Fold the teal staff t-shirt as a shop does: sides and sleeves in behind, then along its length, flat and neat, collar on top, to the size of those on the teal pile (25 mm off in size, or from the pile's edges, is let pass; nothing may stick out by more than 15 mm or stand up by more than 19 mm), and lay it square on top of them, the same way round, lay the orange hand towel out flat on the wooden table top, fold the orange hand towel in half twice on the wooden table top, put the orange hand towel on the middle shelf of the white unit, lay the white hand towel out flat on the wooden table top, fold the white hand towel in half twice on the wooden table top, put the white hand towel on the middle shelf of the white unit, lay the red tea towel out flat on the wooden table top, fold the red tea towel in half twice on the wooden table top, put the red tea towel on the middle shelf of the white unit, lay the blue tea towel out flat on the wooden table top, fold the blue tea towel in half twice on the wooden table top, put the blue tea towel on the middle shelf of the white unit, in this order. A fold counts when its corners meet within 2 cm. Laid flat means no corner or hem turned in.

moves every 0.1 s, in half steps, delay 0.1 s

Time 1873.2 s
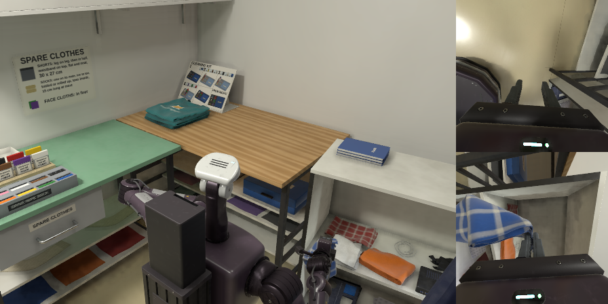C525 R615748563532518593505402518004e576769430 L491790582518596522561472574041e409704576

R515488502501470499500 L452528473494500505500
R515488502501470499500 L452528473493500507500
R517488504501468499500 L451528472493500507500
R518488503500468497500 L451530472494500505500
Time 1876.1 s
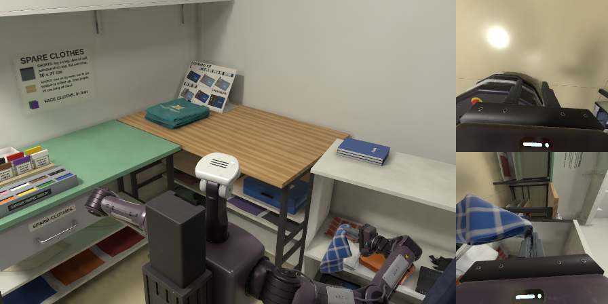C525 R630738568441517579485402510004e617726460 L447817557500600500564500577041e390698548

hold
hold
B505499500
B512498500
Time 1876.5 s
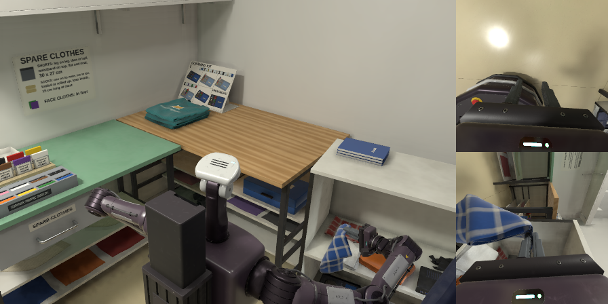C525 R631738568441516579485402510004e617726460 L447817558500600500564500577041e391698549

B520497500
B527496500
B534494500
B540493500
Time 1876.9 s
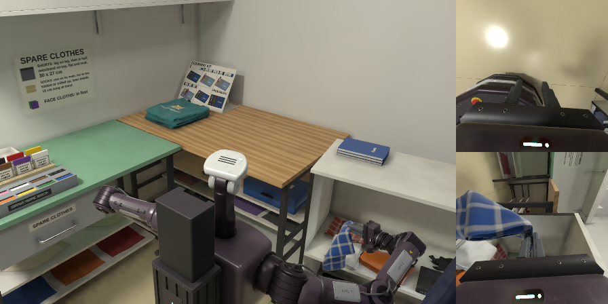C525 R639738576441517579485402510004e626726468 L456817565500600500564500577041e399698557

B546492500
B551492499
B555491499
B558491500
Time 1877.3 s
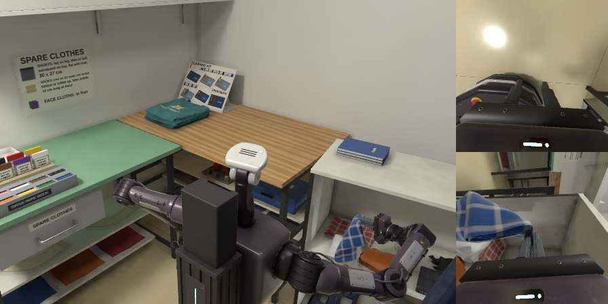C525 R659738592441517579485402510004e643726483 L475817582500600500564500577041e416698572

B560490500
B561490500
B561490500
B561490500
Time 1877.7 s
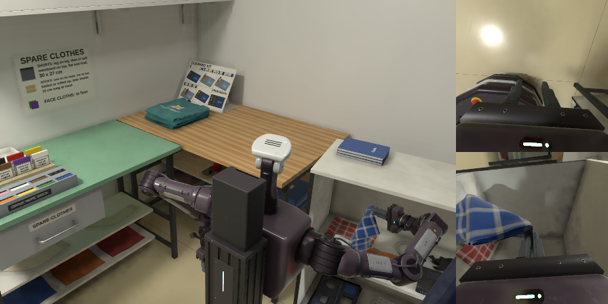C525 R680738610441517579485402510004e663726501 L496817600500600500564500577041e437698589

B559491499
B556491499
B552492500
B548492500
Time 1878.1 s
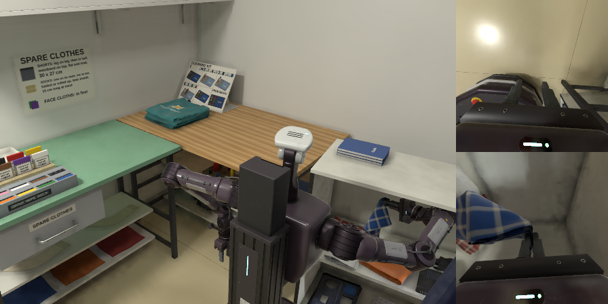C525 R696738625441516579485402510004e682726517 L512817615500600500564500577041e456698606

B542493500
B536494500
B530495500
B522496500
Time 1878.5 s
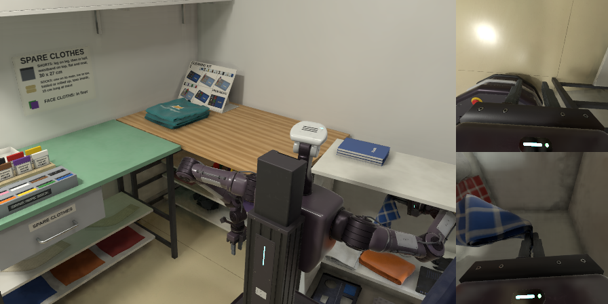C525 R710739637441517579485402510004e695726528 L526817627500600500564500577041e468698617

B514498500
B507499500
hold
hold
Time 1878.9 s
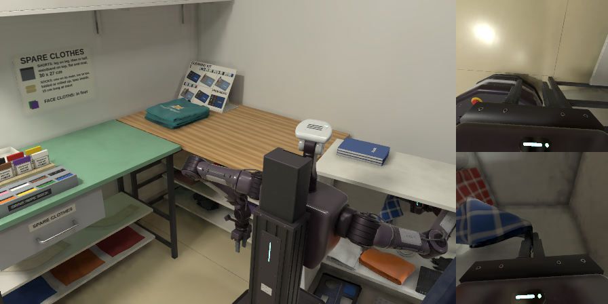C525 R712738638441517579485402510004e698726531 L528817629500600500564500577041e471698620

hold
hold
hold
hold
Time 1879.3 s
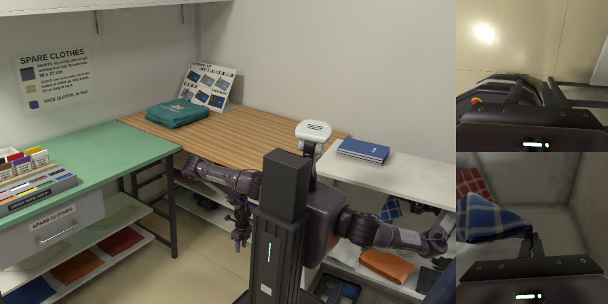C525 R712738638441517579485402510004e698726531 L528817629500600500564500577041e471698620

R490500504
R477502510499500501500e496510490
R462506518497502503500
R453508523496502504500
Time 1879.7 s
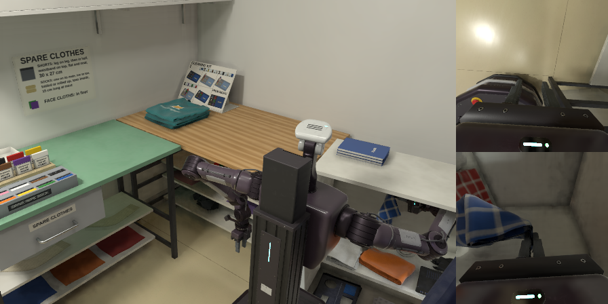C525 R707739641442517579486402511004e697729529 L528817629500600500564500577041e471698620

R452508527496502504500
R452508527496502504500
R450508525496502504500
R450508525497500505500
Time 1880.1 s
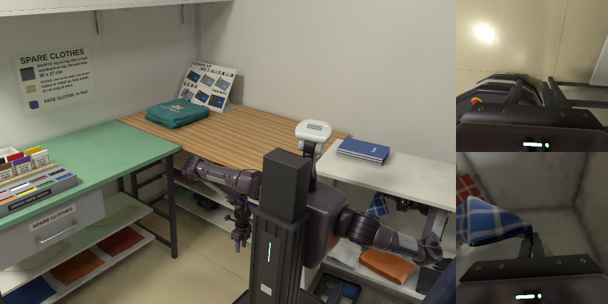C525 R695742648442518579490402515004e694735529 L528817629500600500564500577041e471698620

R450506525497500505500
R452508527496502504500
R450508525496502504500
R450508525497502503500
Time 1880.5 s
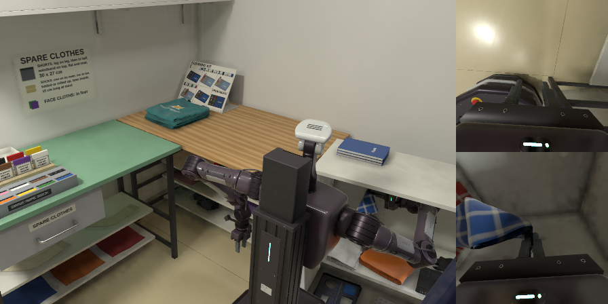C525 R686744653442518579494402518004e691740532 L528817629500600500564500577041e471698620

R450508525497502503500
R453508526496502504500
R462506520496500504500
R474504513497500503500
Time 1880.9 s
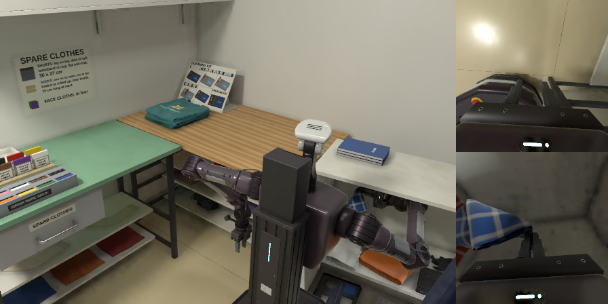C525 R676745659442519579497402521004e688744535 L528817629500600500564500577041e471698620

R486502505
hold
hold
hold
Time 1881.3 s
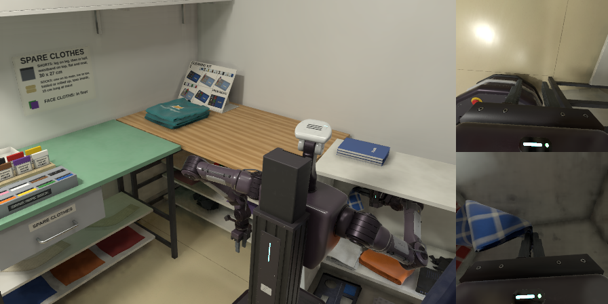C525 R674746660442520579497402522004e687744535 L528817629500600500564500577041e471698620

hold
hold
hold
hold
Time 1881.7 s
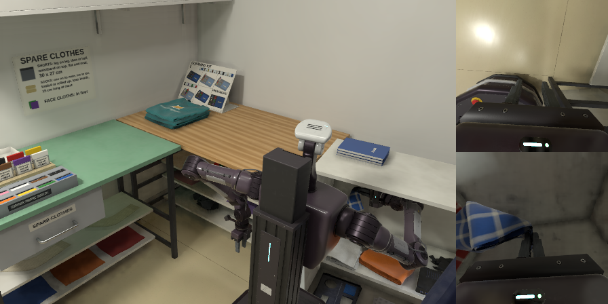C525 R674746660442520579497402522004e687744535 L528817629500600500564500577041e471698620

hold
hold
hold
hold
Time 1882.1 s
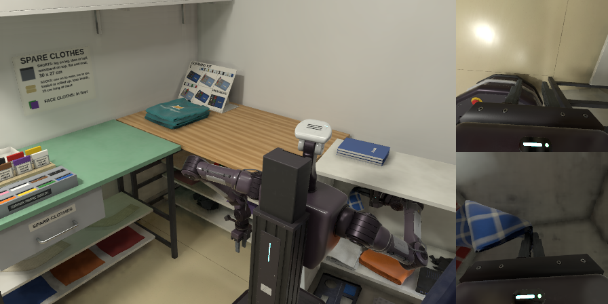C525 R674746660442520579497402522004e687744535 L528817629500600500564500577041e471698620

hold
hold
hold
hold
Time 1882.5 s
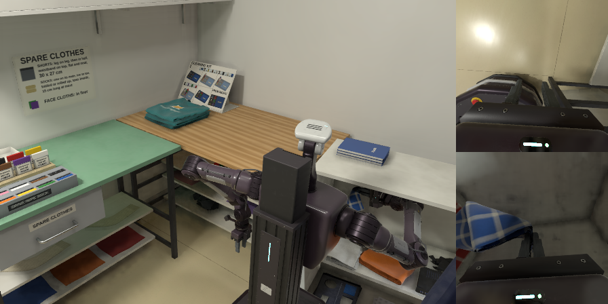C525 R674746660442520579497402522004e687744535 L528817629500600500564500577041e471698620

hold
hold
hold
hold
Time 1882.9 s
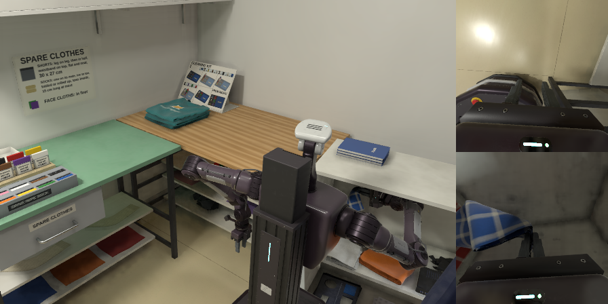C525 R674746660442520579497402522004e687744535 L528817629500600500564500577041e471698620

hold
hold
hold
hold
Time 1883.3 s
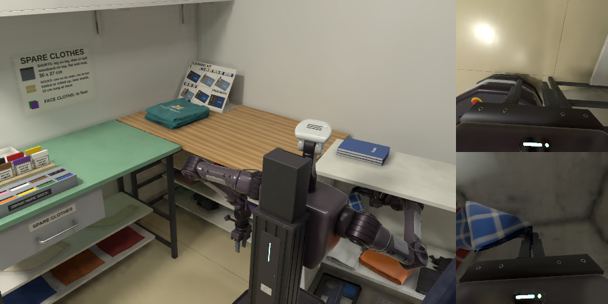C525 R674746660442520579497402522004e687744535 L528817629500600500564500577041e471698620

hold
hold
hold
hold
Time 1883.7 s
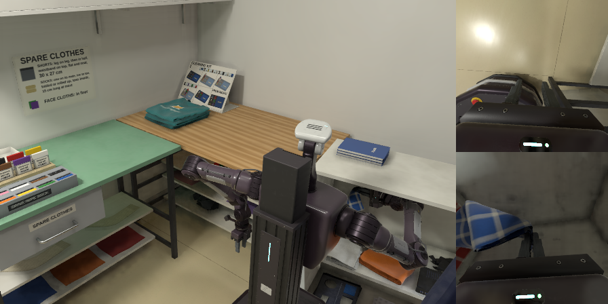C525 R674746660442520579497402522004e687744535 L528817629500600500564500577041e471698620

hold
hold
hold
hold
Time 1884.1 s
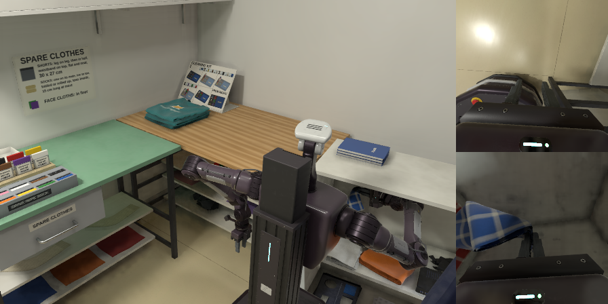C525 R674746660442520579497402522004e687744535 L528817629500600500564500577041e471698620

hold
hold
hold
hold
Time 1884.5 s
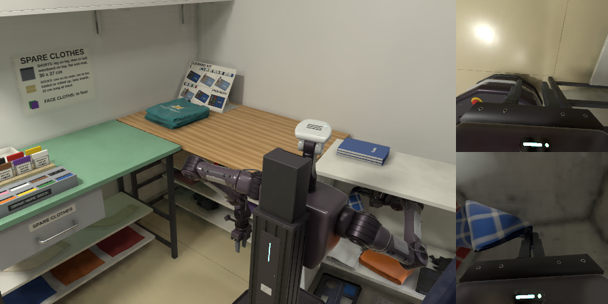C525 R674746660442520579497402522004e687744535 L528817629500600500564500577041e471698620

hold
hold
hold
R494506502
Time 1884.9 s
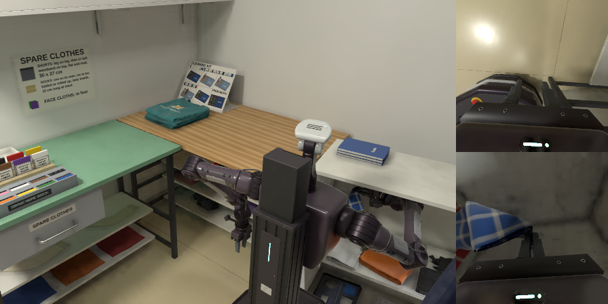C525 R674746660442519579497402522004e687744535 L528817629500600500564500577041e471698620

R487516506
R485526508
R493530504
R507532493499500499500
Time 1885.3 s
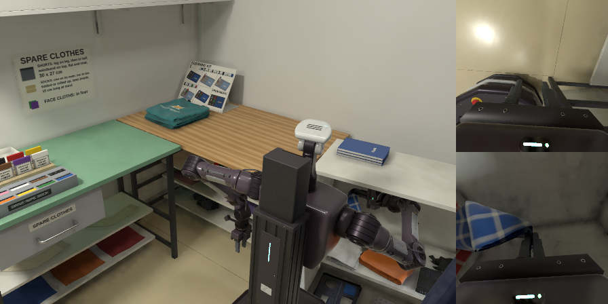C525 R671751661442519579497402522004e686746536 L528817629500600500564500577041e471698620

R519530483497500497500
R527524476495500497500
R530520473493500495500
R533514474493502495500
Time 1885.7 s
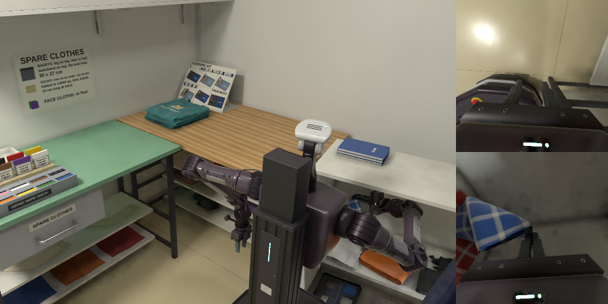C525 R678758657443525579494404526004e688745533 L528817629500600500564500577041e471698620

R533514474492502497500
R531514472490502495500
R533512471490502495500
R531514472490502498500
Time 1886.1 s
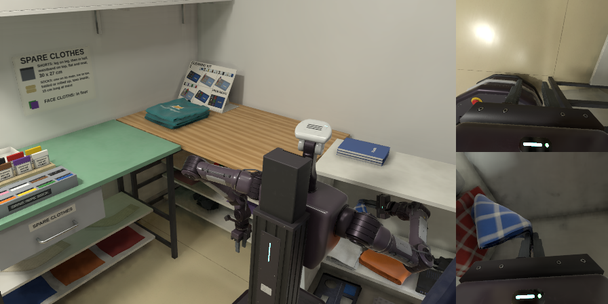C525 R684761651445531578492405532004e690742530 L528817629500600500564500577041e471698620

R529518472489502499500
R526518472489504499500
R526520472487504501500
R526522472487504501500
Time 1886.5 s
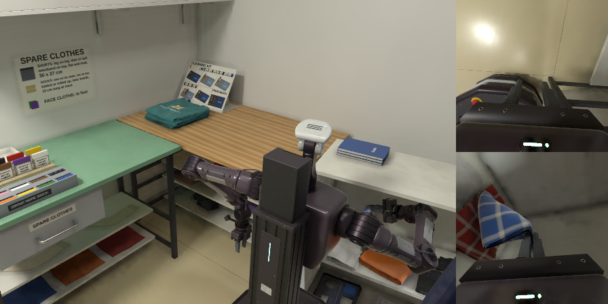C525 R690765646447538576493409540004e692740527 L528817629500600500564500577041e471698620

R526522472486506499500
R523522472486506499500
R522524470489504499500
R522524470489506502500
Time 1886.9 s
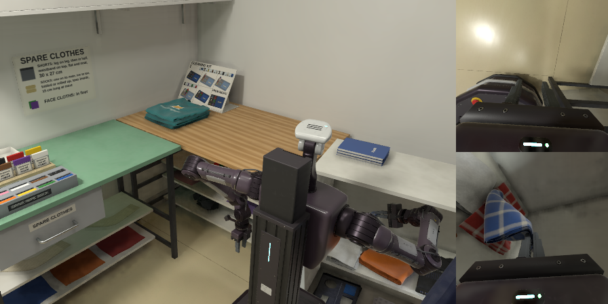C525 R696771639451546574495414550004e693739524 L528817629500600500564500577041e471698620

R521524473487508503500
R521524473487508503500
R519526473487508503500
R517528471487508503500
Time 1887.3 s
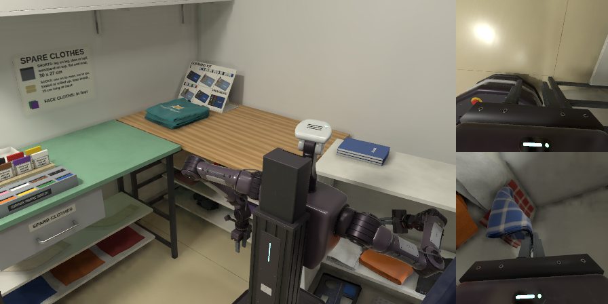C525 R700776634453551572500418557004e693739520 L528817629500600500564500577041e471698620

R517528471487506503500
R514522477491506502500
R508516485494504502500
R503508492496502501500
